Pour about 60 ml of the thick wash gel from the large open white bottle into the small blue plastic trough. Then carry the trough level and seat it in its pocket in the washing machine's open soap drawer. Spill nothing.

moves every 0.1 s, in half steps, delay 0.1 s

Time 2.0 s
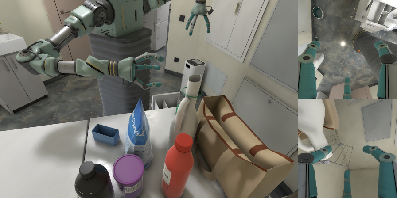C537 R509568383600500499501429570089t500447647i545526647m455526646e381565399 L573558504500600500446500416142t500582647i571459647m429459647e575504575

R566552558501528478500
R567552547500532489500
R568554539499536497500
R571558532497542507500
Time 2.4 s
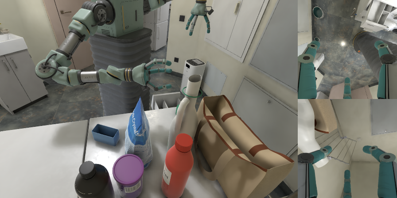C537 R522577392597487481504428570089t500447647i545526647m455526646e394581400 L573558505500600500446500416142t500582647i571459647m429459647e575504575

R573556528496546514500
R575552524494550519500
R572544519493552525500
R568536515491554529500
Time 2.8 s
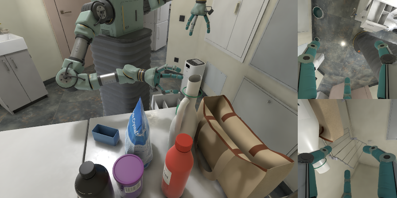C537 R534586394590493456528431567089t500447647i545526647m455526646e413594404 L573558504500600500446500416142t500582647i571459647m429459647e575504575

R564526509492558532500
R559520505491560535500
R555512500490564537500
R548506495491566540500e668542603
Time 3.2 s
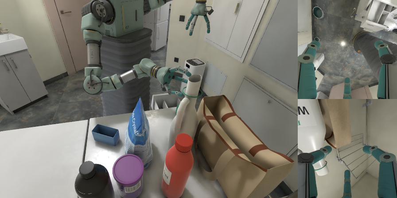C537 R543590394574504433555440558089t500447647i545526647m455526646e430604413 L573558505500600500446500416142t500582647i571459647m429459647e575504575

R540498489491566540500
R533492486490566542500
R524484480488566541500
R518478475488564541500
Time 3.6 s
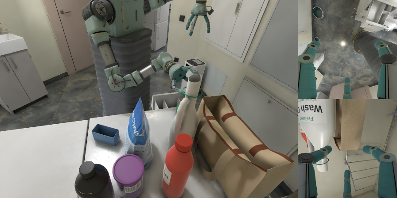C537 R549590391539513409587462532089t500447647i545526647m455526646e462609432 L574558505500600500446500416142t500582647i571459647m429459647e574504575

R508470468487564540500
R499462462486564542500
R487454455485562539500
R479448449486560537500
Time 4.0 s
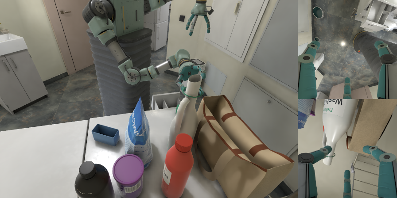C537 R549585385502511401599484500089t500447647i545526647m455526646e481602441 L574558505500600500446500416142t500582647i571459647m429459647e574504575

R473450448486550531500
R472454455489540524500
R475468467493526516500
R482480481
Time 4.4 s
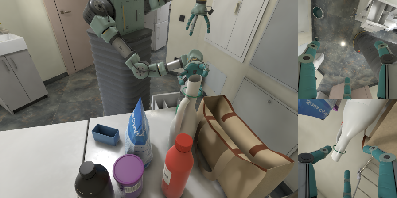C537 R545579378478503402598498478089t500447647i545526647m455526646e489595441 L574558505500600500446500416142t500582647i571459647m429459647e574504575

hold
R495494498
hold
hold
hold
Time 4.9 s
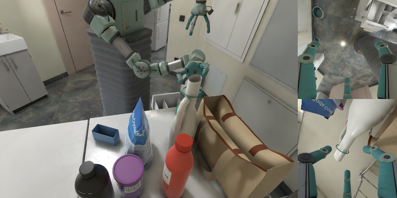C537 R544577377474502403597500474089t500447647i545526647m455526646e491593440 L574558505500600500446500416142t500582647i571459647m429459647e574504575

hold
R494498499 L495496498
R492496499 L493494497
hold
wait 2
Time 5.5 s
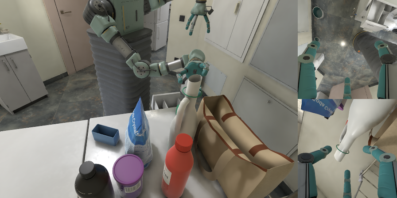C537 R544577377474502403597500474089t500447647i545526647m455526646e490593440 L573558505500600500446500416142t500582647i571459647m429459647e574504575

hold
R493498482
R487498461e495488467
R479496429
R473496407
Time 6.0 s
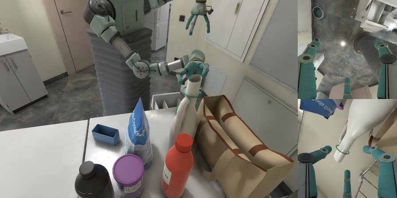C537 R543577373474502403597500474089t500447647i545526647m455526646e489593436 L573558505500600500446500416142t500582647i571459647m429459647e574504575

R472496400
R473498407
R479498425
R481498444
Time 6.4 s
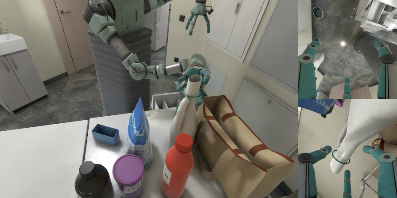C537 R539577358474502403597500474089t500447647i545526647m455526646e486590427 L573558504500600500446500416142t500582647i571459647m429459647e574504575

R487496466
hold
hold
hold
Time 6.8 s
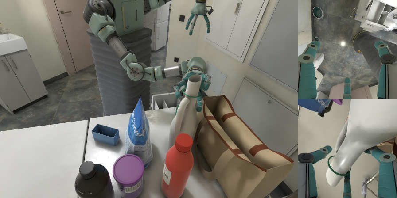C537 R537577353474502403597500474089t500447647i545526647m455526646e484589424 L573558504500600500446500416142t500582647i571459647m429459647e574504575

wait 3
R497496501
hold
hold
Rt500508500i493496500m507496500
Rt500512500i490494500m511494500
Rt500512500i490494500m511494500
Rt500512500i490494500m510494500
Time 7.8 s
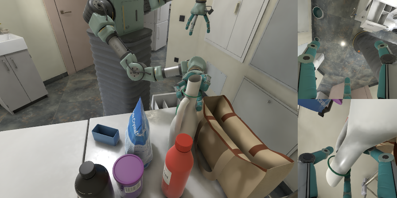C537 R537576352474502403597500474076t500454647i540523647m460523647e484589424 L573558504500600500446500416142t500582647i571459647m429459647e574504575

Rt500512500i489494500m510494500
Rt500509500i489494500m510494500
R497498501t500499499i489494500m510494500
Rt500503499i494496500m505497500
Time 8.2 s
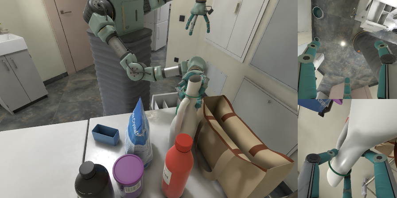C537 R537576353474502403597500474051t500465648i528517647m472517647e484589424 L573558504500600500446500416142t500582647i571459647m429459647e574504575

Rt500522492i480487489m520488489
Rt500540481i463477471m538478471
Rt500549470i457472456m547473454
Rt500548470i468472466m546472454
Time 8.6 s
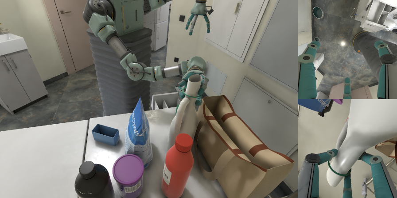C537 R537576352474501403597500474039t500465647i513515643m477515646e484589424 L573558504500600500446500416142t500582647i571459647m429459647e574504575

Rt500549469i479471475m546470453
Rt500548470i485471479m545470453
Rt500547471i485470480
hold
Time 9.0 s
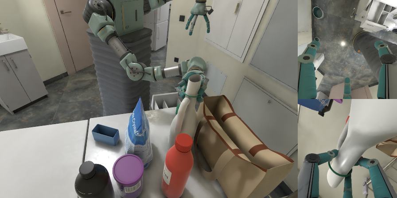C537 R537576352474500403597499474035t500467646i502515638m478515646e484589424 L573558504500600500446500416142t500582647i571459647m429459647e574504575

Ri486469480m544469453
hold
Rt500548470i487469481
hold
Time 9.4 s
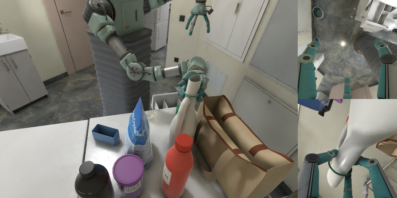C537 R537575352474500403597498474034t500466646i503515639m478515646e484589424 L573558504500600500446500416142t500582647i571459647m429459647e574504575

Ri488468482
Rt499548470i489469483m543469453
Rt499549470i490469484
hold
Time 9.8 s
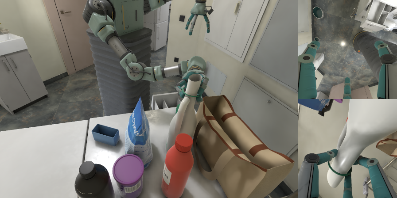C537 R537575352474500403597498474033t500465646i504513639m479514646e484589424 L573558505500600500446500416142t500582647i571459647m429459647e574504575

R498502504t499549469i491469484
R498492504t499550469i492469485
R497482503
R495470502
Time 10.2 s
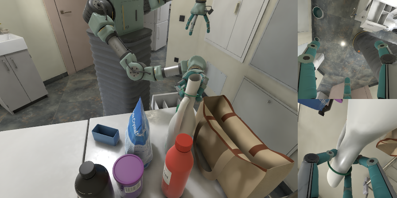C537 R537575352474501403597499474032t500464646i505512640m480514646e484589423 L573558504500600500446500416142t500582647i571459647m429459647e575504575

R494470504t499550469m537472456
Rt499550469m528474467
Rm526474469
hold
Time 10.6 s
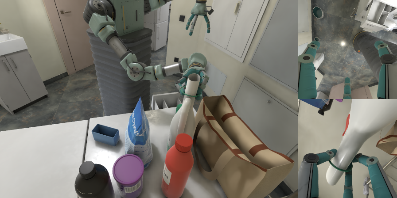C537 R537573352475503403597499475025t500464646i508509641m492509639e485589423 L573558504500600500446500416142t500582647i571459647m429459647e574504575

Ri488473484m523473470
R494484504t500551468m521473472
R495484502i487475485m518472474
R495476502499494502500i487476485m514473479
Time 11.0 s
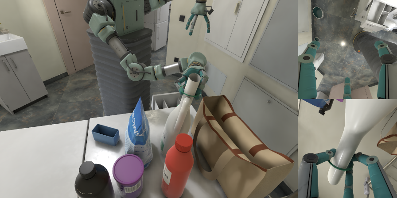C537 R537572352474502403597499474023t500463646i510507641m498508636e484589423 L573558504500600500446500416142t500582647i571459647m429459647e574504575

R490466502499488502500m512473481
R483464503500478500500e460510467
R479470504503470499500t500553467i486477484m510474482e444516460
R474476504503466499500
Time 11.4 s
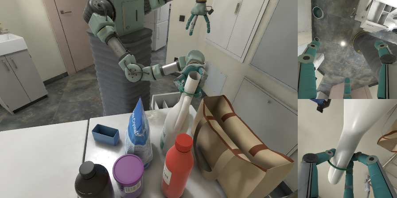C537 R536568352482502402598497482023t500462646i511506641m499507637e479591419 L573558504500600500446500416142t500582647i571459647m429459647e574504575

R474482504503464499500i485477483m509474483
R477486503501462498500m508474484
R479490504502462496500
R481496504502464496500i484476482m507474486
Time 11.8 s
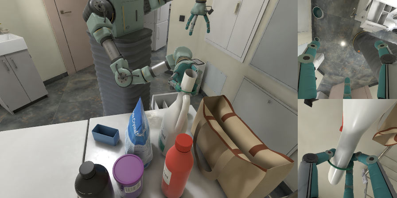C537 R533567352499504400600495499023t500462646i511506641m499507636e469594415 L573558504500600500446500416142t500582647i571459647m429459647e574504575

R481500504501470498500
R485506504500478500500
R489512504t500553466i483476481m506474487
R494514504
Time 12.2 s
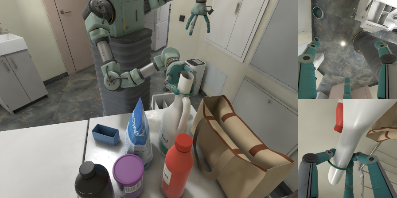C537 R531569352518504402598491517023t500462646i511506641m499507637e456597410 L573558504500600500446500416142t500582647i571459647m429459647e574504575

R496514505m505474488
hold
R498500505500500504500i482476480m504474489
hold
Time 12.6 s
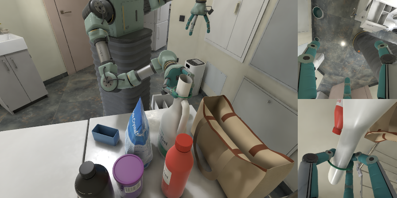C537 R530571352519504402598491519023t500462646i511506641m498507637e454597410 L573558504500600500446500416142t500582647i571459647m429459647e574504575

hold
hold
R499504502500500500500t500543478i483482484m505481492
R497504501t500516496i494493496m503495498
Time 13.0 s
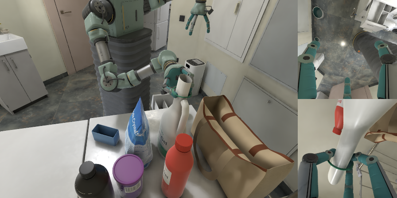C537 R530572352519504402598492519022t500462646i510506641m498507637e454597410 L573558504500600500446500416142t500582647i571459647m429459647e574504575

R493504501t500499500i501500500m499500500
R489502500t500497500i502500500m499500500
R486502498t500497500i503500500m498501500
R485502495t500497500i504501500m497503501e487496490
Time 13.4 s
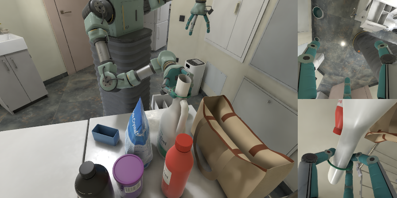C537 R529572352519504402598492519026t500458646i511507642m496507637e453597410 L573558505500600500446500416142t500582647i571459647m429459647e574504575

R484500497t500489500i524513503m474514507
R484498497t500479500i530517504m456523507
R486496498t500475500i533519504m442529503
R488496501t500474499i529517501m460520500
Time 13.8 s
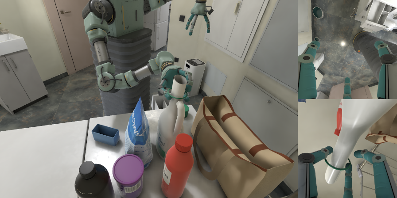C537 R527573351519504402598492519078t500441647i535520646m465523646e451597409 L573558504500600500446500416142t500582647i571459647m429459647e574504575

R487496514t500479499i527516500m476512500
R487496534t500489500i522513500m487507502
R484494561502500501500
R480496585504500502500m498501501
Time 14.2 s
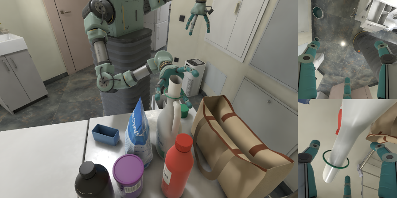C537 R526572353519504402598492519142t500417646i566538647m431540646e450598409 L573558504500600500446500416142t500582647i571459647m429459647e574504575

R479502602506500505500t500501500
R479518607512502508500
R482548589514502508500e510542566
R488580562514502508500e491538555
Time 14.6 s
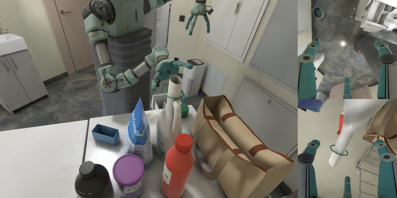C537 R523573367519508402598494519142t500418647i571541647m429541647e452605418 L573558504500600500446500416142t500582647i571459647m429459647e574504575

R491606535512502508500e474530539
R494618519512502508500e470526533
R495622511513502506500e470522528
R499624508513502506500e473518525
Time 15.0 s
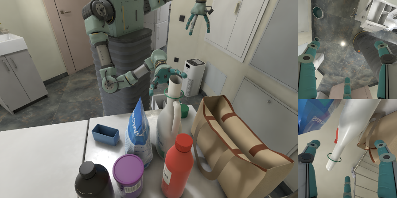C537 R522588376518516403598497517142t500418646i571541647m429541647e449610426 L573558505500600500446500416142t500582647i571459647m429459647e574504575

R497618507511502505500e477516523
R497610507510502507500e483512519
R497590507508500506500
R498568505507500503500
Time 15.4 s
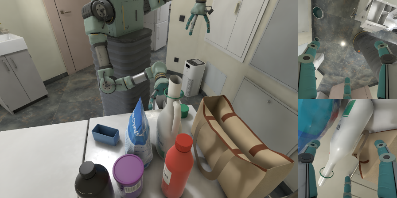C537 R522608377516523404599499516142t500418646i571541647m429541647e444613430 L573558504500600500446500416142t500582647i571459647m429459647e574504575

R498540504
R499520502
hold
hold
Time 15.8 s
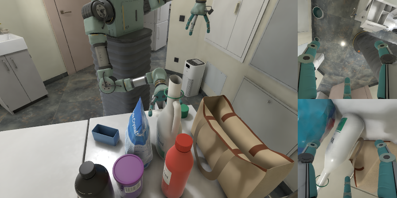C537 R522617377515526405599500516142t500418646i571541647m429541647e443614432 L573558504500600500446500416142t500582647i571459647m429459647e574504575

hold
R500500485500502500500
R505504465500504500500
R508510442500506500500
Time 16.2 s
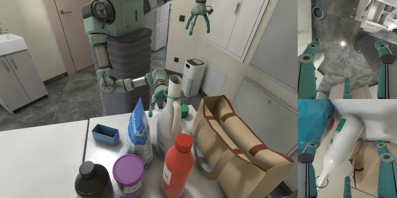C537 R522617377515526405599500516142t500418646i571541647m429541647e443614432 L573558504500600500446500416142t500582647i571459647m429459647e574504575

R511514426500506500500
R509516421
R508516423500504500500
R504514436
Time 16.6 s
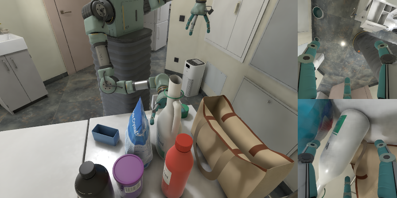C537 R524620365512526404599500512142t500418646i571541647m429541647e446611427 L573558504500600500446500416142t500582647i571459647m429459647e574504575

R504512447
R502508457
R501506463
R500504476
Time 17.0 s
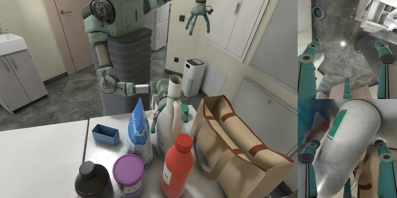C537 R525623356511526404599500511142t500418646i571541647m429541647e448608422 L573558504500600500446500416142t500582647i571459647m429459647e574504575

R499500487
hold
hold
hold
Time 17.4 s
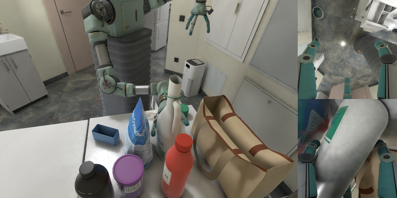C537 R525623354511526404599500512142t500418646i571541647m429541647e448607421 L573558504500600500446500416142t500582647i571459647m429459647e574504575

hold
hold
R499498502
hold
R501498503
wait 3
Rt500505501i498499499m504497500
Rt500515503i490494502m513492503
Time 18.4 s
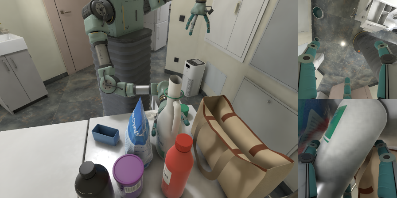C537 R525623354511526404599500512142t500418646i571541647m429541647e448607421 L573558504500600500446500416142t500582647i571459647m429459647e574504575

Rt500539506i477487505m524486505
Rt500544504i476486504m525486503
Rt500544502i479488501m520489500
Rt500544500i478484500m525480500
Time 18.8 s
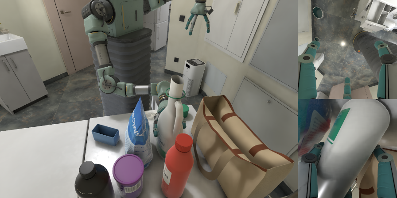C537 R524623354510526404599500511114t500434651i555534651m445535650e448607421 L573558504500600500446500416142t500582647i571459647m429459647e574504575

R505500502t500545498i479480500m523479500
Rt500547496i482479501m521478501
Rt500549495i484479501
Rt500549494i485478501m519477501
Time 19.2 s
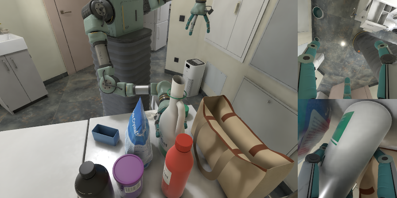C537 R524623354511526404599500511110t500440653i550538650m447539649e448607421 L573558504500600500446500416142t500582647i571459647m429459647e574504575

Rt500549493i486477501
hold
hold
hold
R501490507e503496493
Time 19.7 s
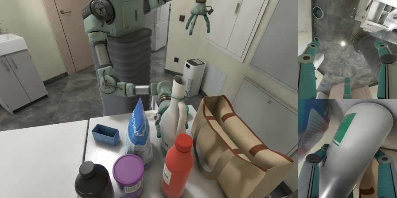C537 R525623353511526404599500511110t500442653i550540650m447541649e448607421 L573558504500600500446500416142t500582647i571459647m429459647e574504575

R500478509
R501460512
R502444510
R500436509
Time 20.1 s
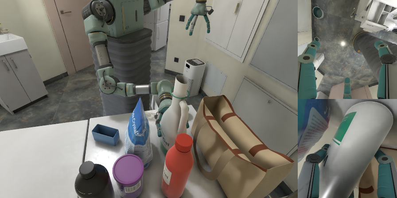C537 R525621354511527405599500512109t500443653i553539650m451544649e448607420 L573558504500600500446500416142t500582647i571459647m429459647e574504575

R498438505
R497450507
hold
hold
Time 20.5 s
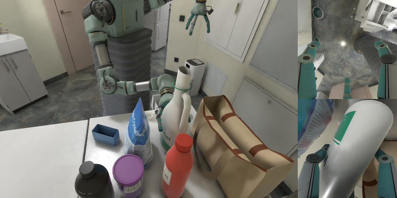C537 R525614355511527404599500512109t500443653i553539650m452544649e449607420 L573558504500600500446500416142t500582647i571459647m429459647e574504575

hold
R498490504
hold
hold
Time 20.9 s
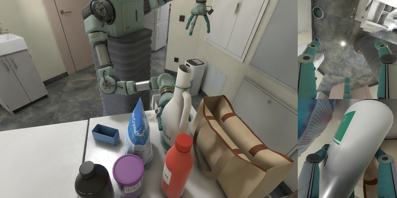C537 R525613355511527404599500512109t500443653i553539650m452544649e449607420 L573558504500600500446500416142t500582647i571459647m429459647e574504575

hold
R497486507
hold
hold
hold
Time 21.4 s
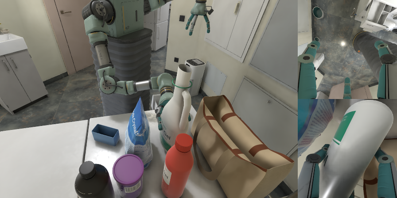C537 R525613355511527404599500512109t500443653i553539650m452544649e449607420 L573558504500600500446500416142t500582647i571459647m429459647e574504575

hold
R490488517500500500500
R484486532502500501500
R471484555504500500500
R462482575506502501500
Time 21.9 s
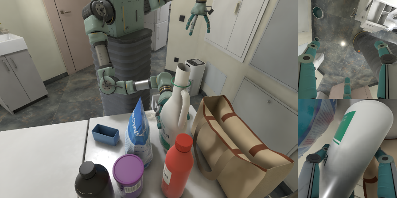C537 R524613357511528405599500512109t500443653i553539650m452544649e448607420 L573558504500600500446500416142t500582647i571459647m429459647e574504575

R448480597508504501500e479534556
R438478615507506503500
R429476624506508505500
R425474629502510505500
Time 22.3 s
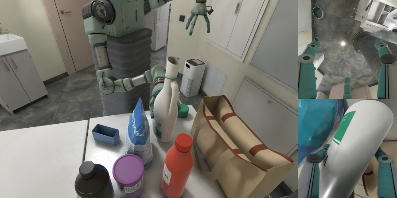C537 R516611372510533406599500510109t500443653i553539650m452544649e444613429 L573558504500600500446500416142t500582647i571459647m429459647e574504575

R421474629498514505500
R414470624492516508500e476532594
R406468613484518511500e463526582
R393462597475520513500e448518562
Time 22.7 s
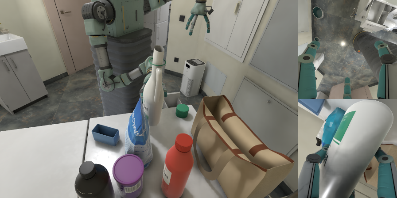C537 R504608392502532405600503503109t500444653i553539650m452544649e440619445 L573558504500600500446500416142t500582647i571459647m429459647e574504575

R382458563461520513500e426510528 Le504510495
R374454527451518516500e403500487
R374454479449510517500e381484443
R379456442451502516500e365464409
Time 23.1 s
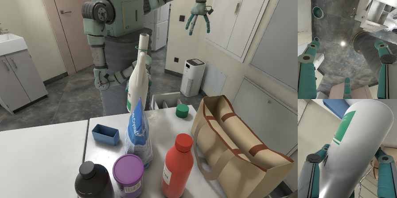C537 R486602401491513401599510492109t500444653i553539650m452544649e429622452 L573558504500600500446500416142t500582647i571459647m429459647e575505575

R388462413456494515500e354442389
R394466398462488516500e351422381
R401472388468484518500e354400380
R406476386474480519500e360380383
